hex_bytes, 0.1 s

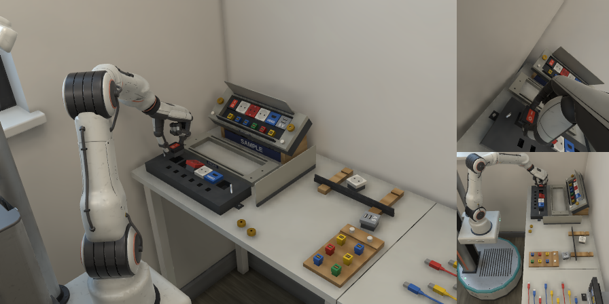R -247 835 1453, 0 100 0, 72 0 69, 23, tips 21 35 176, 22 95 178, 9 64 89, -14 60 80, -31 59 72. Base. Camera 929, -4 52 85, 100 8 0

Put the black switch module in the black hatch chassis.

7FA7FE8227B7842800F0E800800800800800800800800800800800800800800800800800800
